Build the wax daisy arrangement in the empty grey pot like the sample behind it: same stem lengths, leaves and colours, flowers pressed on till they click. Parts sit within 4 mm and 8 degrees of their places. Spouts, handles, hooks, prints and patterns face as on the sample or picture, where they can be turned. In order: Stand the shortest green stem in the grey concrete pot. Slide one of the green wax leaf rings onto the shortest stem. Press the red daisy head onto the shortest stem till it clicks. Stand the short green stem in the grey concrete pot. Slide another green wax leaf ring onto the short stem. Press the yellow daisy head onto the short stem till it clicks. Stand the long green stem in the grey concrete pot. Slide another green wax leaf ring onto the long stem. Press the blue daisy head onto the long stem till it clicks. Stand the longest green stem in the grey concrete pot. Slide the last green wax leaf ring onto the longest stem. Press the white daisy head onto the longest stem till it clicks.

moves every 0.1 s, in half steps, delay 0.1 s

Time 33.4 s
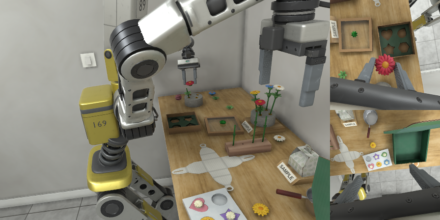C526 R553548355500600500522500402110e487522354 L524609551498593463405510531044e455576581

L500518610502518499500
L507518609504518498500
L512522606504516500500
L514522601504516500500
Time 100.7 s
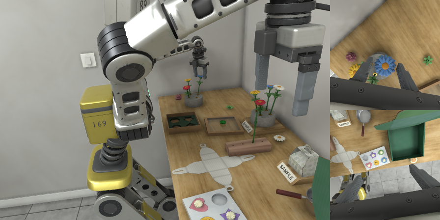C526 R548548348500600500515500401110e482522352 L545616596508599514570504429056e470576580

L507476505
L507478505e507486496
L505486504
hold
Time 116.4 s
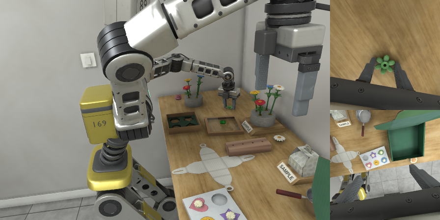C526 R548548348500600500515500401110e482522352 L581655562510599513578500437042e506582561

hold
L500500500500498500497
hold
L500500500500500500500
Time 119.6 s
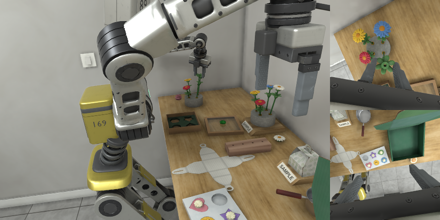C526 R548548348500600500515500401110e482522352 L540608574500594533584518449037e473567578

L497516504
L497522504
L498530505
L496534506
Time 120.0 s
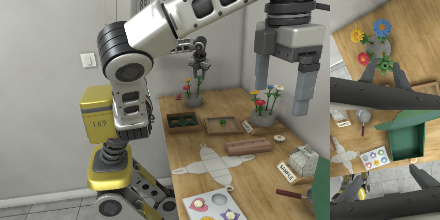C526 R548548348500600500515500401110e482522352 L540613575500594533584518449037e472569578

L496532506
L497526504
L497520504
L499514503
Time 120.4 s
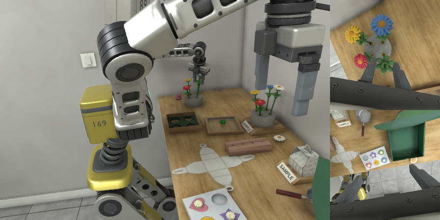C526 R548548348500600500515500401110e482522352 L539619576500594533584518449037e470571579

L499506503
hold
hold
hold
L500504500500500500512
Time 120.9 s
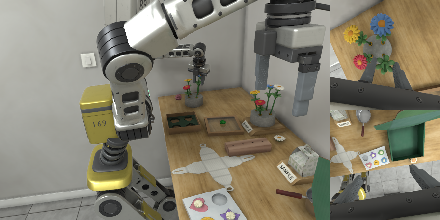C526 R548548348500600500515500401110e482522352 L539619577500594533584518449037e470571579

hold
hold
hold
L501490497
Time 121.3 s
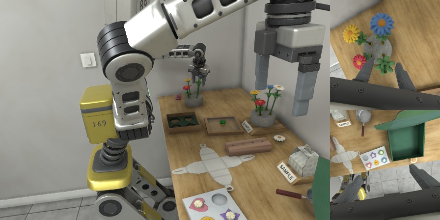C526 R548548348500600500515500401110e482522352 L539620577500594533584518449049e470571579

L503472496
L509448486
L516426474e523466488
L532434452499506498511e536458482
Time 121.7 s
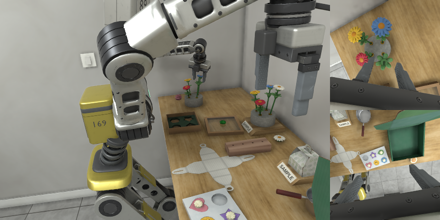C526 R548548348500600500515500401110e482522352 L541610574500594533584518449049e473567578

L551466429496512497500
L563494413496514497500
L568502409497516495500
L568500409499516494500
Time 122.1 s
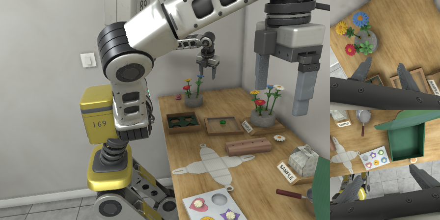C526 R548548348500600500515500401110e482522352 L554605556506595531579515440060e486561571

L565500408498516492500
L566500410498516492500
L566500410499516494500
L568502409499516494500e564488440
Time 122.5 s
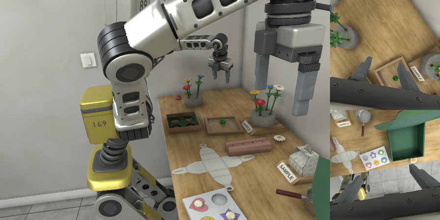C526 R548548348500600500515500401110e482522352 L568605536514595529572511431060e501558561

L568500409498516492500e559488436
L568500409498516492500
L566500410499516494500
L566500410499516494500
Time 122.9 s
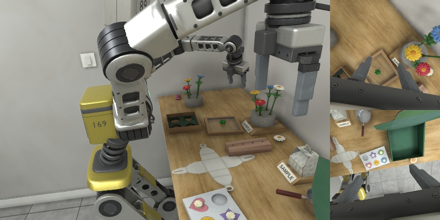C526 R548548348500600500515500401110e482523352 L583605516522594526563507423060e514557546

L567500407500516491500
L567498407500516491500
L566498410498516492500
L566504410498518492500
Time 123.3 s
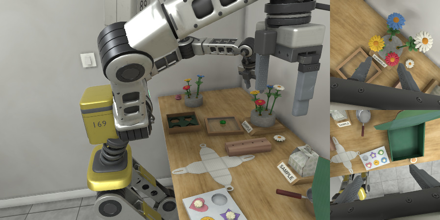C526 R548548348500600500515500401110e482523352 L598605496529593523554504416060e524559527

L566512410500518491500
L562532419500518491500
L553560432502520490500
L539584453502520490500
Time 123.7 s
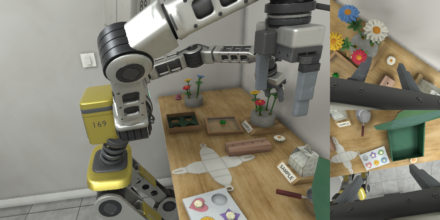C526 R548548348500600500515500401110e482523352 L610612478538591518542501409060e528566506

L524600472502518490500
L515606486502516490500
L511606490503514492500
L508592494501512493500
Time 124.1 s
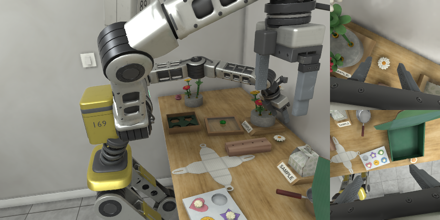C526 R548548348500600500515500401110e482523352 L614635474545588515530500405060e530578505

L504568495500510496500
L502538499501506497500
hold
L499502498
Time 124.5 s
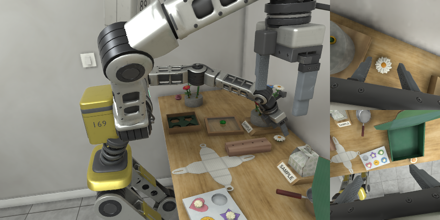C526 R548548348500600500515500401110e482523352 L615644473548587513526500403060e530583506

hold
hold
L500510500
L500520500
L500534500
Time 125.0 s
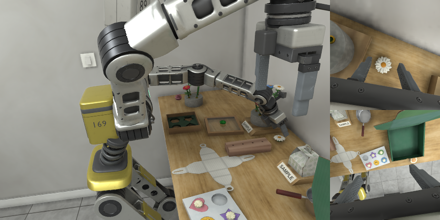C526 R548548348500600500515500401110e482523352 L615646473548587513526500403060e530584505

L500542500
L500538500
L500528500
L500514500
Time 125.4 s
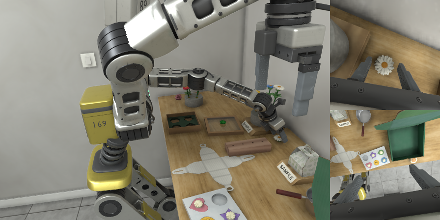C526 R548548348500600500515500401110e482523352 L615654473548587513526500403060e529589503

hold
hold
L500500500500500500482
hold
